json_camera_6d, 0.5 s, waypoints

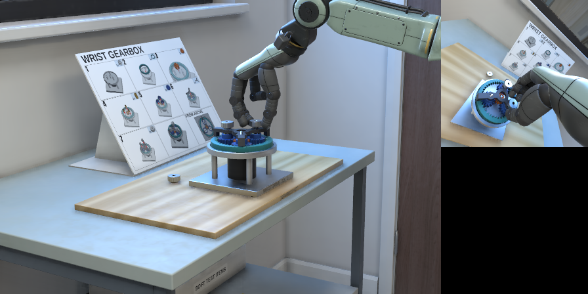R 73 -58 1516, 1 97 25, -78 -15 60, 29, tips 19 32 149, 31 80 150, 8 80 150, -13 49 77. Camera 451, -2 -97 -24
{"arm": {"position": [0.073, -0.058, 1.516], "rotation": [-0.620, 0.202, -0.758, -0.784, -0.149, 0.602], "gripper": 0.029, "thumb": [0.019, 0.032, 0.149], "index": [0.031, 0.080, 0.150], "middle": [0.008, 0.080, 0.150], "ring": [-0.013, 0.049, 0.077]}}

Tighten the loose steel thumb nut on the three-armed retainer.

{"arm": {"position": [0.074, -0.058, 1.517], "rotation": [-0.162, 0.239, -0.957, -0.987, -0.043, 0.156], "gripper": 0.028, "thumb": [0.020, 0.032, 0.149], "index": [0.031, 0.080, 0.150], "middle": [0.008, 0.080, 0.150], "ring": [-0.013, 0.049, 0.079]}}
